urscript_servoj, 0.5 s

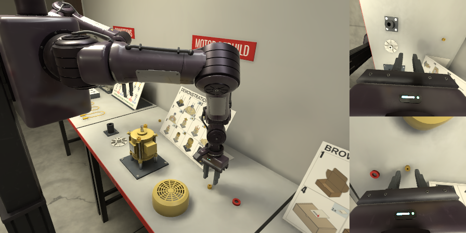R joints 93 52 -136 89 -46 3 -52, 457 -354 51, 0 0 -100, 2 100 0, 38. L joints 117 45 -129 106 -67 13 -129, 476 240 241, 0 0 -100, 100 -10 0, 26. Torso joints 857. Base. Camera -110 -711 635, 64 64 -43, 71 -70 2
servoj([1.6208, 0.9020, -2.3777, 1.5458, -0.7959, 0.0463, -0.9020]) # right
rq_move(166) # right
servoj([2.0505, 0.7854, -2.2553, 1.8446, -1.1614, 0.2283, -2.2478]) # left
rq_move(195) # left
set_torso([0.857])
set_base([0.000, 0.000, 0.0000])

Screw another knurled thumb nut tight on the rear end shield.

servoj([1.5782, 0.9003, -2.3479, 1.5180, -0.7924, 0.0382, -0.9388]) # right
servoj([2.0460, 0.7844, -2.2566, 1.8426, -1.1578, 0.2257, -2.2481]) # left
set_torso([0.860])
set_base([0.000, 0.000, -0.0001])
